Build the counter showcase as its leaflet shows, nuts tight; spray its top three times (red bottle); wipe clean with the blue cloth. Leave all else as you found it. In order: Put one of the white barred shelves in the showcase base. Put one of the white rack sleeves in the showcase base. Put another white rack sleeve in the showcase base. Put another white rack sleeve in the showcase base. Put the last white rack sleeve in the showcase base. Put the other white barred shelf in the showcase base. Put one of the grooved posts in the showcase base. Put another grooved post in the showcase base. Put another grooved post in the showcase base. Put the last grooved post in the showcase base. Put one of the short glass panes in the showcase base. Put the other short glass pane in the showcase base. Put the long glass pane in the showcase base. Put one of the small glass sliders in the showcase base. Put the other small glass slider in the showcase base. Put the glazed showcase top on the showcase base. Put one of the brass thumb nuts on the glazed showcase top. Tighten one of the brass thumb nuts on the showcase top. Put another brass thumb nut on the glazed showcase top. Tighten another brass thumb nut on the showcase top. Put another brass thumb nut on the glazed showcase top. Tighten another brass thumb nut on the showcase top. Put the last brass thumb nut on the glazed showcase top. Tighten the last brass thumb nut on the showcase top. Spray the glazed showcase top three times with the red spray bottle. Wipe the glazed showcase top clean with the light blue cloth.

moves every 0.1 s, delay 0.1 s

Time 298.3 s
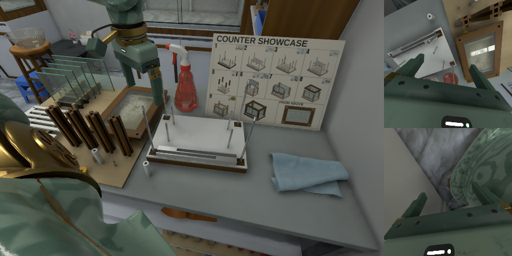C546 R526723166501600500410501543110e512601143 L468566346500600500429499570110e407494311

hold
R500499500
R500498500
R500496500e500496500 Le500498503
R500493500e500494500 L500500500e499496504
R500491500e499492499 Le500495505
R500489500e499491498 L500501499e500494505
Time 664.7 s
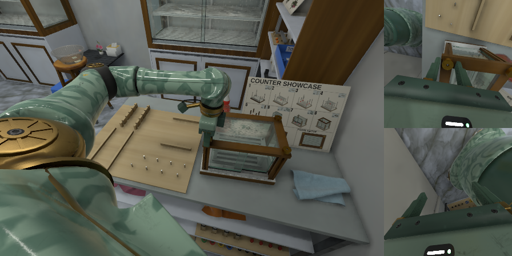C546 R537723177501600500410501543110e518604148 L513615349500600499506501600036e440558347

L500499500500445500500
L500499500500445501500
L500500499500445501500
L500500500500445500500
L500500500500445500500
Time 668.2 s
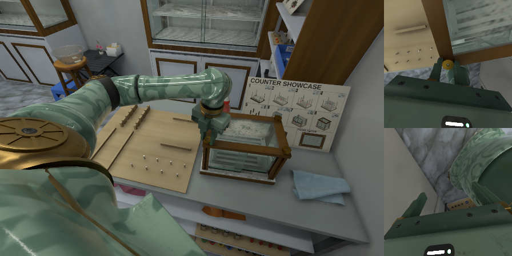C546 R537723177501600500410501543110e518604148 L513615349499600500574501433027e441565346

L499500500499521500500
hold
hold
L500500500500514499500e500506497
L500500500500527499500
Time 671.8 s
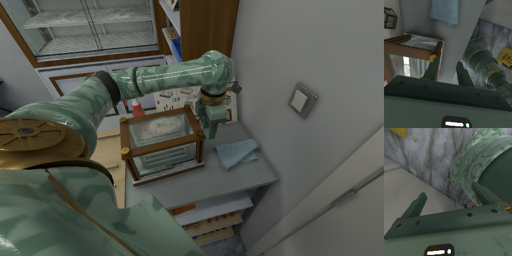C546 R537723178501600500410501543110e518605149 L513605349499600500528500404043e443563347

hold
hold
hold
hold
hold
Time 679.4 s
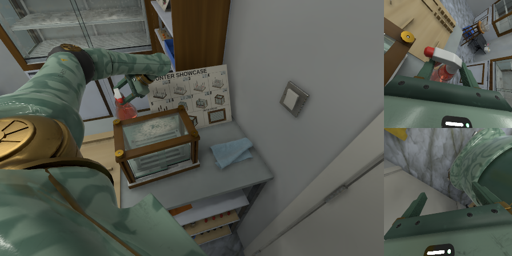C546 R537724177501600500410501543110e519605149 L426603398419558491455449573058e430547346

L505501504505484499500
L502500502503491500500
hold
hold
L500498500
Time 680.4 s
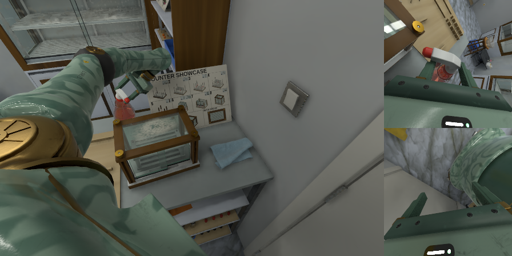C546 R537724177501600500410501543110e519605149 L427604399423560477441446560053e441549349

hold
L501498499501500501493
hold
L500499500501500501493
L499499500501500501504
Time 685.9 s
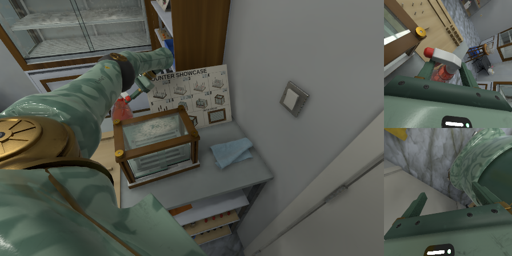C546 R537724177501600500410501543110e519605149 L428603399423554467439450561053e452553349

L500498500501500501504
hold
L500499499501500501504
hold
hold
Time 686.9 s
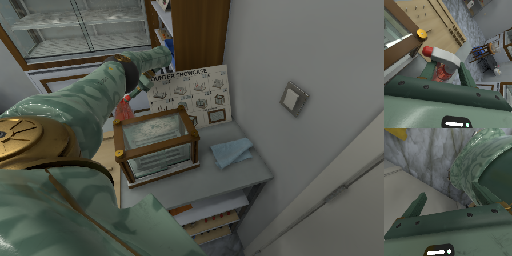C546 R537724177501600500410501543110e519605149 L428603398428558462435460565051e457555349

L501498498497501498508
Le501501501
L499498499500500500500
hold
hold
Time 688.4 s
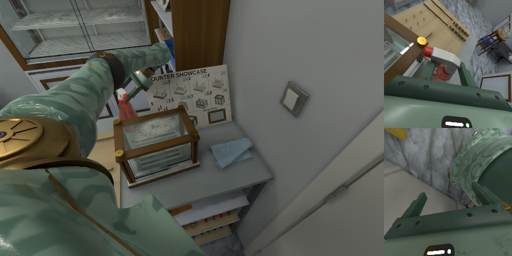C546 R537724177501600500410501543110e519605149 L429602397428561466441474577052e446552349

L500498500500500501509
hold
L500499500500500500500
L500499499500500500509
hold
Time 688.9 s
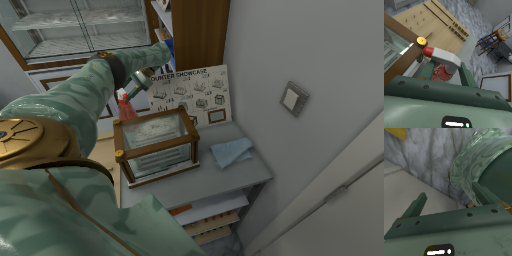C546 R537724177501600500410501543110e519605149 L429602397428560466441474577055e447552349

L500499500500500500509
hold
L501499500501500501509
hold
L500498499500500500500
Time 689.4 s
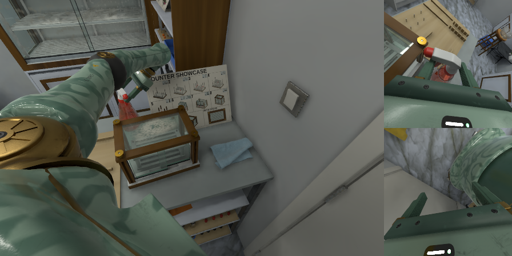C546 R537724177501600500410501543110e519605149 L429602397428560466442474577057e447552349

L500498499500500500509
hold
hold
hold
L500499500500500500509
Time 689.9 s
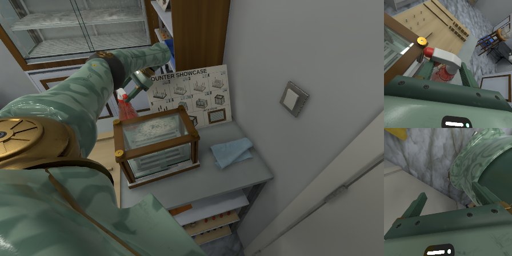C546 R537724177501600500410501543110e519605149 L429602397428560466441474577058e446552349

hold
hold
L500499501504499504508e502496502
L500499502507498507500
L499499502509497509500
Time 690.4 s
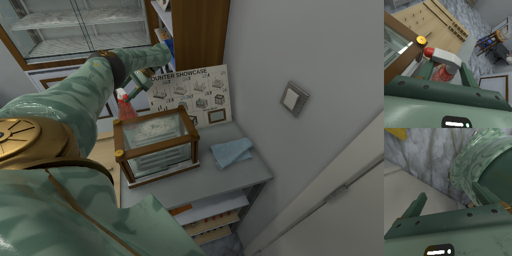C546 R537723177501600500410501543110e519605149 L429602398426559467442467574058e447551349

L499499502510496510500
L499499502509496509508
L499499502507498506500
L500499501504499503508
hold
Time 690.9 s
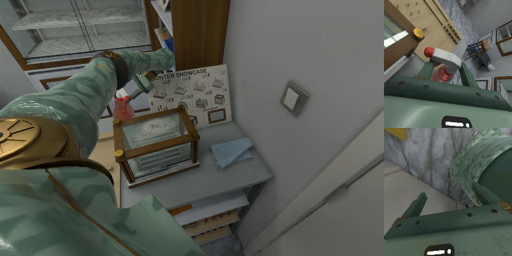C546 R537723177501600500410501543110e519605149 L428602399421553471443451566057e449552349

hold
L500499499500500501504
hold
L500498500501500501504
hold
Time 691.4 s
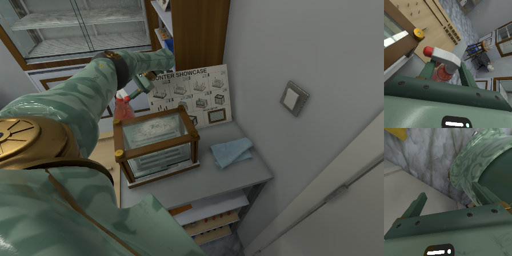C546 R537723177501600500410501543110e519605149 L428602399420553471443451566050e449552349

L500499500501500501504
hold
hold
L498497498498510502504
L495495496496520503500
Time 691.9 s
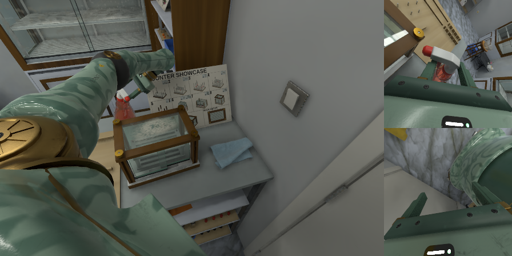C546 R537723177501600500410501543110e519605148 L428602399420553472445450567050e449552349

L493495494495523502500
L494495495495523502500
L495495497495523502500
L495496497495523502500
L495497498495524502500
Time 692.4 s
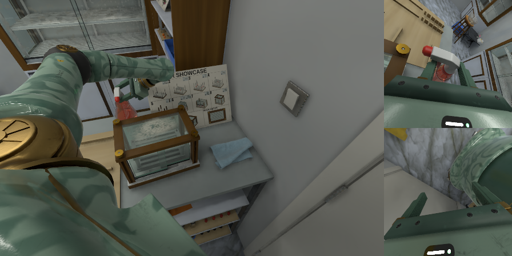C546 R537723177501600500410501543110e519605149 L425600397413549507483456588050e428547345

L496497499495524503500
L497497500495523503500
L498497502496523502500
L498498502496524502500
L497498503495524503500
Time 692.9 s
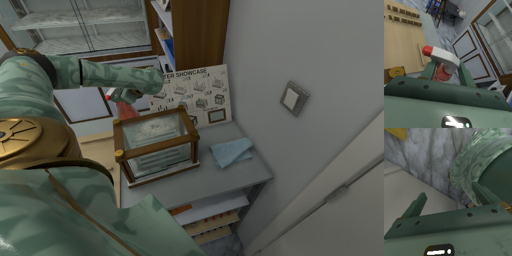C546 R537723177501600500410501543110e519605149 L424599397423548542526464589050e412546337

L498498504495524503500
L499499504496524502500
L501500504496524502500
L502500505496524502500e479495478
L503501506496524502500e479496477
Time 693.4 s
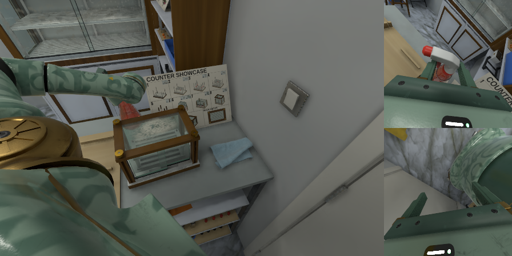C546 R537723177501600500410501543110e519604149 L424599399447550568566473570050e399542326

L503501506496524502500e482495477
L504502506496524502500e485494479
L505503506496524502500
L505504507496524502500
L505506506496523502500
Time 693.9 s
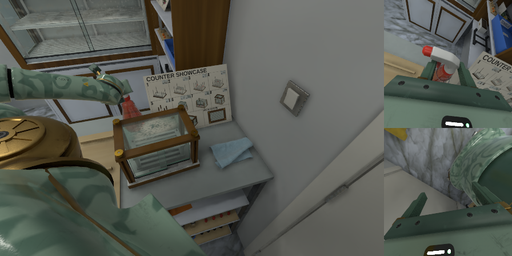C546 R537723177501600500410501543110e519604148 L426600403481555581592481535050e390539315

L503513504497518502500
L502519503498512501500
L501521502498506500500
L500518500499502500500
L500513499
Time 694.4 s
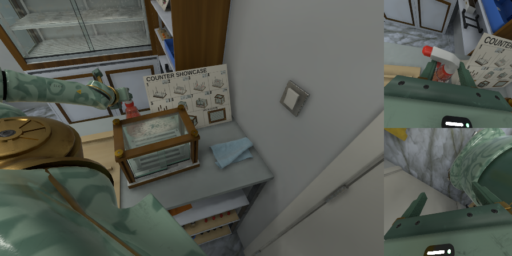C546 R537723177501600500410501543110e519604148 L428610405500559581598485511049e390538314

L500508499
hold
L500501499
hold
hold
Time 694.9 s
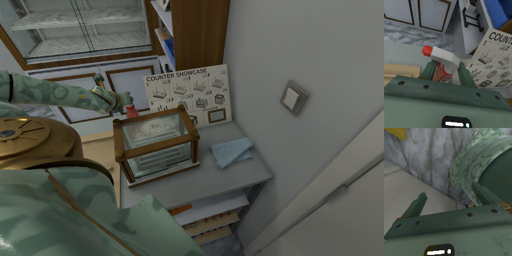C546 R537723177501600500410501543110e519604149 L428612405500558581598484511050e390539315

L500501500499500499525
hold
hold
L500500500
hold
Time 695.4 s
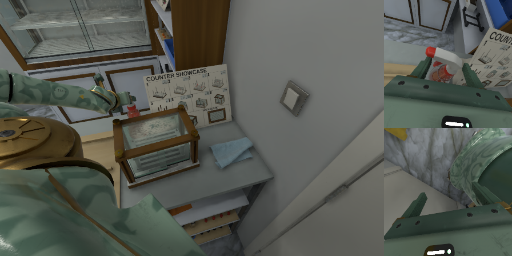C546 R537723177501600500410501543110e519604148 L428613405500559581598484512075e390538315

hold
L500492490e494500490
L501485479e489496481
L500481474e488493477
L500480474
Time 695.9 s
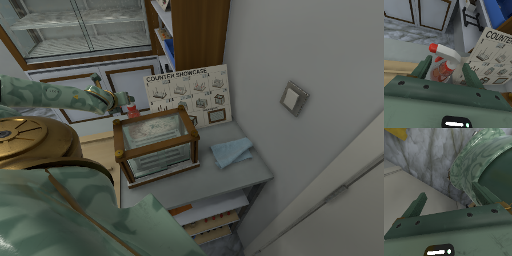C546 R537723177501600500410501543110e519605149 L428609399500559581598484512075e387538311

L501483478
L501487483
L500493491
hold
L500500500
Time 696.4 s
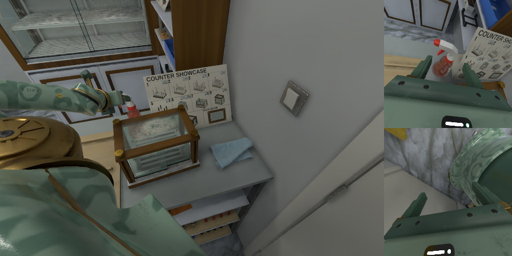C546 R537723177501600500410501543110e519604149 L428602390500559581598484511075e383534301

L500500500
B501499500
B506493500
B514481500
B522470500
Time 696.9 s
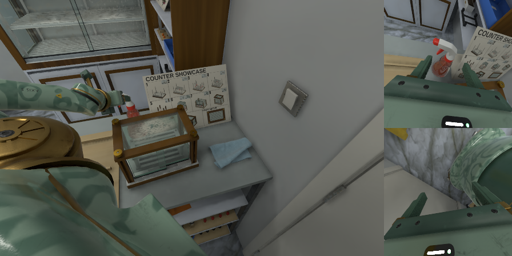C546 R538723177501600500410501543110e519604149 L429602390501559581598483511075e384534301

B528464500
B529462500
B526465500
B520474499
B511487500
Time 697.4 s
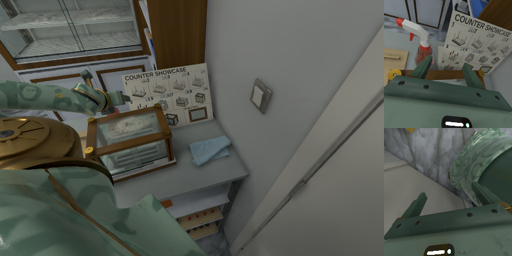C546 R537723177501600500410501543110e516604149 L428602390500559581598484511075e381534301

hold
hold
hold
hold
hold
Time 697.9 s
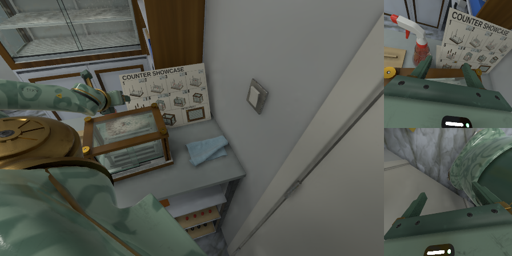C546 R537723177501600500410501543110e519604149 L428602390500559581598484511075e384534301

hold
hold
hold
hold
L511501501499499502506
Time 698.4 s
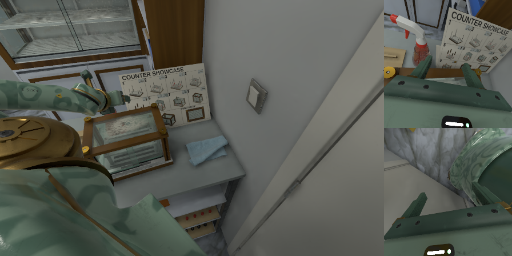C546 R537723177501600500410501543110e519604149 L428602390500559581598484511075e383534301

L522502503497498505500
L534501504494498506500
L544500502493498506500
L550500500491498505500
L551501498490498504500
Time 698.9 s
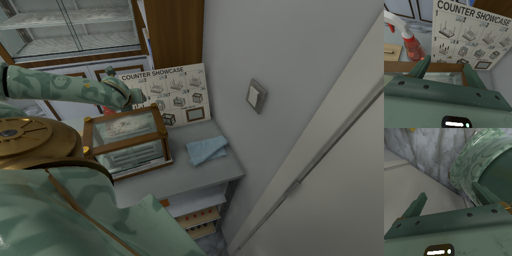C546 R537723177501600500410501543110e519604149 L448602391492567573599495516081e393538319

L552503496488499502500
L552506495487499501500
L552509493486499499500
L552512491484498498500
L550516490483498497500e544510527
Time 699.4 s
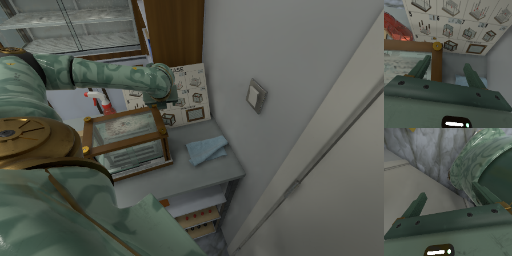C546 R537723177501600500410501543110e519604149 L476607387489584553598501519081e414546338

L549520489484498496500e541506522
L546523488484498496500
L544526487483498496500
L543530487484498495500
L541532486485497495500
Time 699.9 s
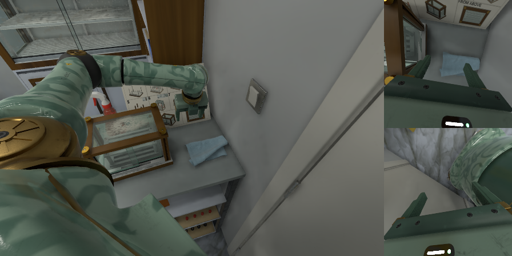C546 R537723177501600500410501543110e519604149 L502621380494597523597501523081e437552348

L537534486485497496500
L533533487487498496500
L525527490490498496500
L516518493494498497500
L507509497
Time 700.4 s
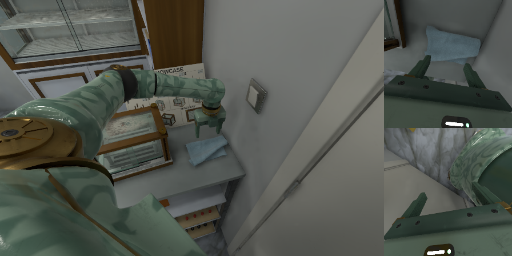C546 R537723177501600500410501543110e518604149 L517636374499600501596501527081e452560348

L502503499499500499500
hold
hold
L500510503501500500500
L501522505
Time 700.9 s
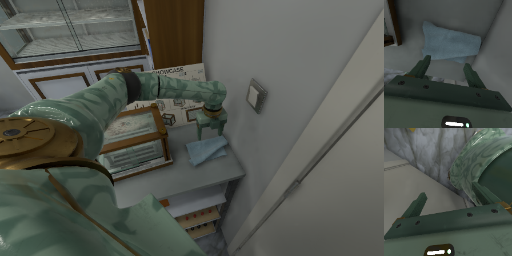C546 R537723177501600500410501543110e519604149 L519639374500600500596500527081e455562348

L502530506
L502533507
L501532505
L500528502
L499523501
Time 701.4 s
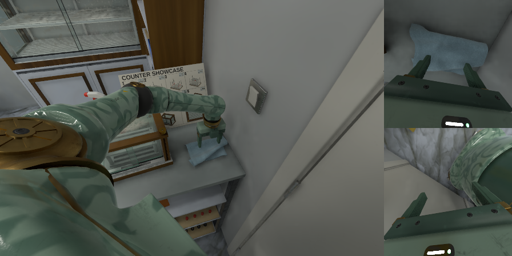C546 R537723177501600500410501543110e519604149 L519656376500600499596500527081e462571344

L500519500
L500515500
L499511500501501500500
L500506500
hold
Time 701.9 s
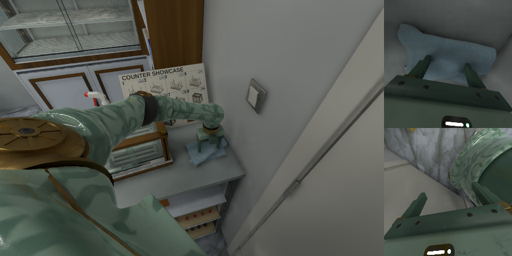C546 R537723178501600500410501543110e519604149 L520663377501600501596499527080e465575343

L499504500500500501490
L499504500500500501490
L498504499499500501494
L498503499
L498503499500500502497
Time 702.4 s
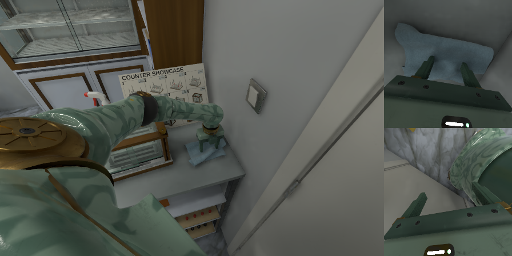C546 R537723178501600500410501543110e519604149 L520663377502600500596498527065e464575342

hold
L498503499500500502490
L498503499499500502490
L498503499499500502496
hold
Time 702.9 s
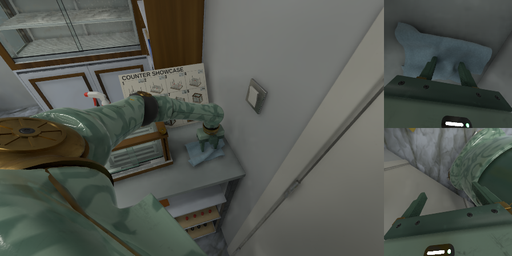C546 R537723178501600500410501543110e519604149 L520663377501600501596499527048e465575342

hold
L498503499500500501500
L498504500500500501490
L498504500500500501490
L498503499499500502494
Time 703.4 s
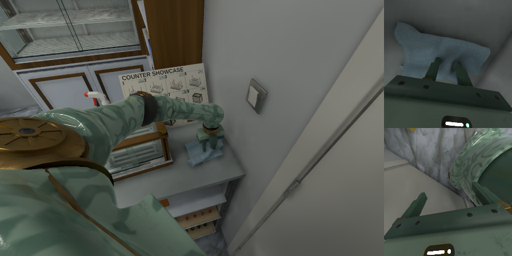C546 R537723178501600500410501543110e519604149 L520663377501600501596498527038e465575343

hold
L498504499500500501497
hold
L497504499500500501490
L498503499499500502490
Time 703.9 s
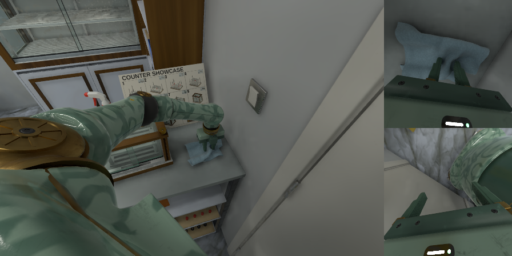C546 R537723178501600500410501543110e519604149 L520663377501600501596498527020e464575343

L498503500499500502496
L498504500500500501500
L498504499500500501497
hold
L498503499500500501493
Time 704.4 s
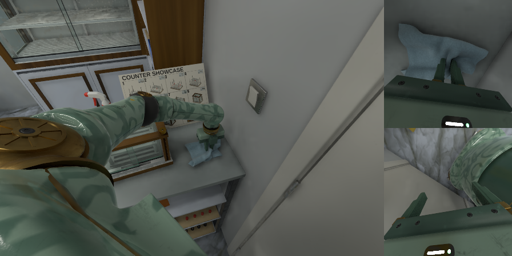C546 R537723178501600500410501543110e519604149 L520663377501600501596499527014e465575342

L498504499500500501493
L498504499500500501495
hold
hold
hold
L498489499
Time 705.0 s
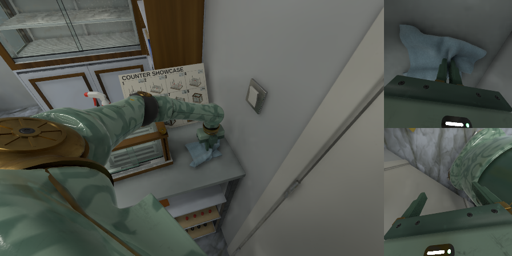C546 R537723178501600500410501543110e519604149 L520663377501600501596499527007e465575342

L498473499e489482509
L499459500
L499451499
L500446499
L501445500
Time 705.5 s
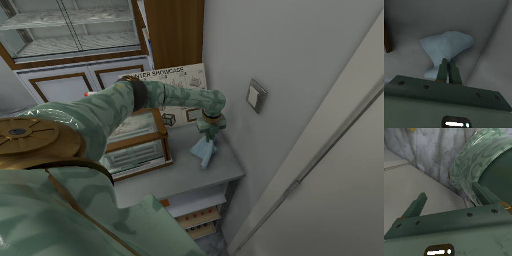C546 R537723177501600500410501543110e519605149 L519641376501600502596499527007e456564347

L501444500
L500444500498500501500
L500444499
L500444499499500500500e495472504
L498444499
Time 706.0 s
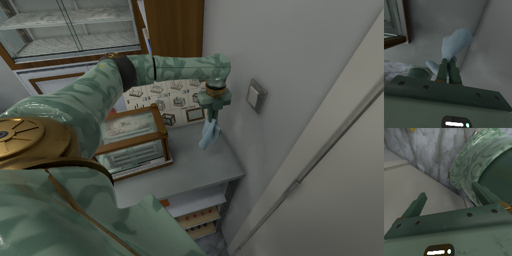C546 R537723177501600500410501543110e519604149 L519611376501600501596499527007e452549350

L493446499
L480453498499499500500
L465464498
L453478497499499501500
L447490497499498501500
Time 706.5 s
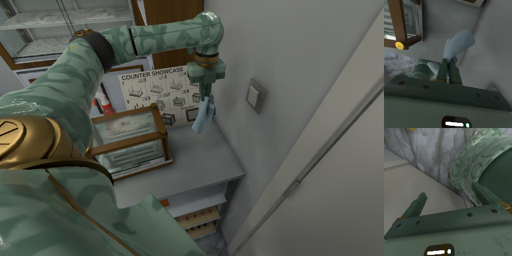C546 R537723177501600500410501543110e519604148 L505589376501600501596499528007e438540349

L445497497
L444498496499498500500
L444498496
L444498496500499501500
L444499496500498501500
